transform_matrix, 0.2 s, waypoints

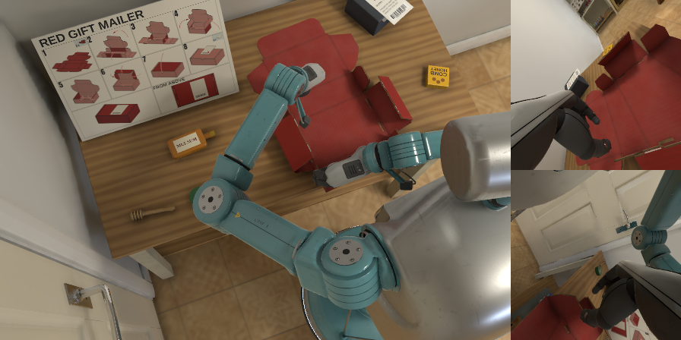R 305 120 881, 42 13 -90, -5 99 12, 20, tips 15 22 124, 16 71 125, 6 43 74. L 514 79 883, 17 11 -98, -30 95 5, 19, tips 15 -22 124, 16 -70 125, 6 -44 74. Base. Camera 41 438 2139, 26 -13 -96, -42 -91 1
right matrix: -0.905 -0.047 0.423 0.305 0.010 0.991 0.131 0.120 -0.426 0.123 -0.896 0.881; gripper: 0.020; thumb: 0.015 0.022 0.124; index: 0.016 0.071 0.125; middle: 0.006 0.043 0.074
left matrix: -0.939 -0.302 0.167 0.514 -0.287 0.952 0.109 0.079 -0.192 0.054 -0.980 0.883; gripper: 0.019; thumb: 0.015 -0.022 0.124; index: 0.016 -0.070 0.125; middle: 0.006 -0.044 0.074
base: 0.000 0.000 0.000

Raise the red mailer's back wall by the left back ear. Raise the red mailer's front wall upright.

right matrix: -0.906 -0.048 0.421 0.304 0.010 0.991 0.134 0.120 -0.424 0.125 -0.897 0.881; gripper: 0.021; thumb: 0.015 0.021 0.124; index: 0.015 0.072 0.125; middle: 0.006 0.044 0.074
left matrix: -0.965 -0.148 0.217 0.517 -0.123 0.985 0.125 0.101 -0.232 0.094 -0.968 0.886; gripper: 0.021; index: 0.015 -0.072 0.125
